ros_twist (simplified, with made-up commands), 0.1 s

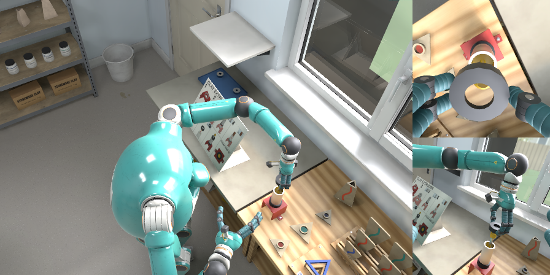R 306 -237 445, 37 93 -7, 89 -34 29, 126, tips 0 -75 146, 12 74 147, -12 74 147. L 516 19 278, 2 0 -100, -1 100 0, 49, tips 0 33 145, 12 -34 146, -12 -33 146. Base. Camera 184 -879 1665, 0 63 -78, 100 1 1

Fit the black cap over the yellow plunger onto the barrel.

right_twist: {linear: {x: 0.000, y: 0.000, z: 0.000}, angular: {x: 0.00, y: 0.00, z: 0.00}}
right_gripper: {position: 0.126}
right_thumb: {thumb_x: 0.000, thumb_y: 0.000, thumb_z: 0.000}
right_index: {index_x: 0.000, index_y: 0.000, index_z: 0.000}
right_middle: {middle_x: 0.000, middle_y: 0.000, middle_z: 0.000}
left_twist: {linear: {x: -0.001, y: 0.016, z: -0.042}, angular: {x: 0.00, y: 0.00, z: 0.00}}
left_gripper: {position: 0.034}
left_thumb: {thumb_x: 0.000, thumb_y: 0.000, thumb_z: 0.000}
left_index: {index_x: 0.000, index_y: 0.000, index_z: 0.000}
left_middle: {middle_x: 0.000, middle_y: 0.000, middle_z: 0.000}
cmd_vel: {linear: {x: 0.000, y: 0.000}, angular: {z: 0.00}}
